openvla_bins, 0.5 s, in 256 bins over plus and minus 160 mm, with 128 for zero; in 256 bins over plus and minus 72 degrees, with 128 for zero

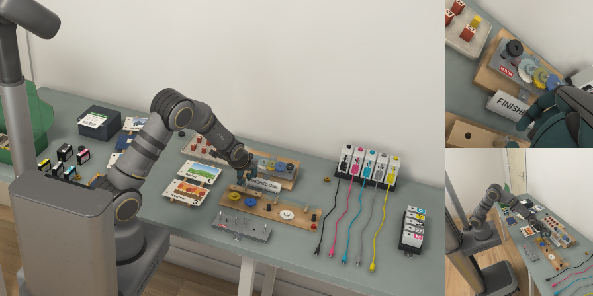R 76 112 1820, -7 83 56, 70 -36 62, 8, tips 15 25 90, 15 54 92, 6 37 62. Base. Camera 1166, 7 -82 -56

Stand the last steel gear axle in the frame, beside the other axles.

130 137 137 128 128 128 25 128 128 128 128 128 128 128 128 128 128 128 128
